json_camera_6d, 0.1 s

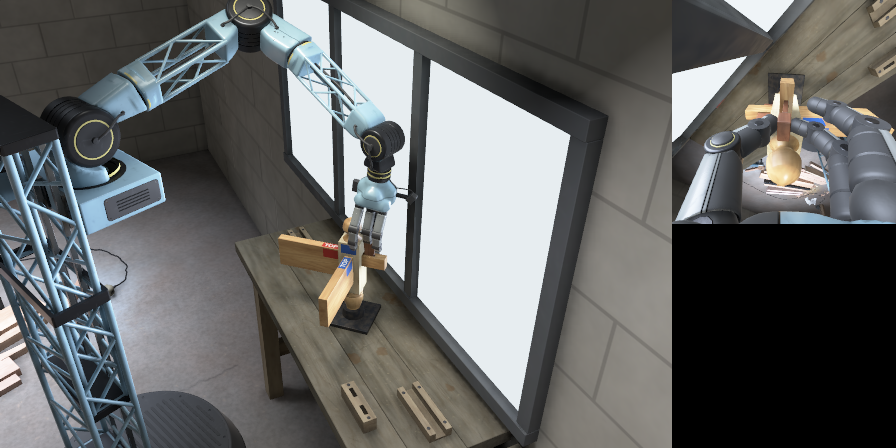R 96 27 1679, -6 82 57, -36 52 -77, 12, tips 0 -18 176, 30 38 178, 0 17 174, -30 58 178. Camera 1221, -2 -84 -54
{"arm": {"position": [0.096, 0.027, 1.679], "rotation": [0.929, 0.254, -0.267, -0.364, 0.517, -0.775], "gripper": 0.012, "thumb": [0.000, -0.018, 0.176], "index": [0.030, 0.038, 0.178], "middle": [0.000, 0.017, 0.174], "ring": [-0.030, 0.058, 0.178]}}

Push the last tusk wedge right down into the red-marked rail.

{"arm": {"position": [0.096, 0.043, 1.688], "rotation": [0.930, 0.256, -0.265, -0.364, 0.527, -0.768], "gripper": 0.000, "thumb": [0.000, -0.005, 0.171], "index": [0.030, 0.039, 0.178], "middle": [0.000, 0.000, 0.167], "ring": [-0.030, 0.058, 0.178]}}
